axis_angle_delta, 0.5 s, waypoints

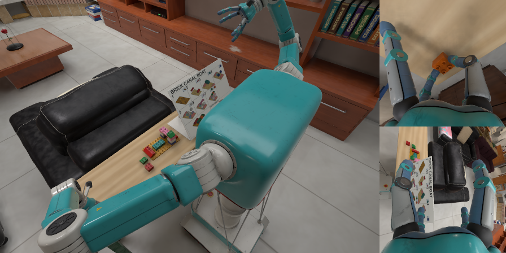R 355 -307 504, 48 69 -54, 82 -58 0, 126, tips 0 -73 123, 72 0 123, 0 72 123, -72 0 123. L 360 550 21, -9 0 -100, -1 -100 0, 26, tips 0 22 123, 93 0 111, 0 -18 123, -94 0 111. Base. Camera -119 489 858, 45 -50 -74, -76 -65 -2

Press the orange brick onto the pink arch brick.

right position: 0.0 0.0 0.0; ring: 0.0 0.0 0.0
left position: -0.1 -0.1 5.5; rotation: -1.00 0.00 -0.02 0.5; gripper: 1.0; thumb: 0.0 -2.5 -1.4; index: -0.9 0.0 0.8; middle: 0.0 3.3 -2.5; ring: 0.8 0.0 0.7
base: 0.0 0.0 0.0
